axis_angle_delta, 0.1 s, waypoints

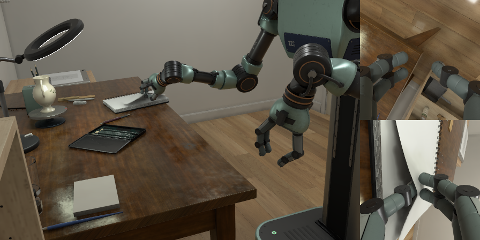R 539 -549 810, 34 -80 -50, 20 -46 87, 0, tips 0 -8 145, 12 7 145, -12 6 145. L 419 291 846, 14 -32 -94, -37 86 -35, 30, tips 0 24 146, 12 -23 146, -12 -23 146. Camera 840 949 1220, -27 -90 -34, -95 31 -7

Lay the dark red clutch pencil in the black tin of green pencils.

right position: 0.0 0.0 0.0; gripper: 2.4; thumb: 0.0 -1.3 0.1; index: 0.0 1.3 0.1; middle: 0.0 1.3 0.1
left position: 0.0 0.0 0.0; rotation: -0.64 -0.06 -0.77 0.6; gripper: 3.1; thumb: 0.0 0.1 0.0; index: 0.0 0.0 -0.1; middle: 0.0 0.0 -0.1
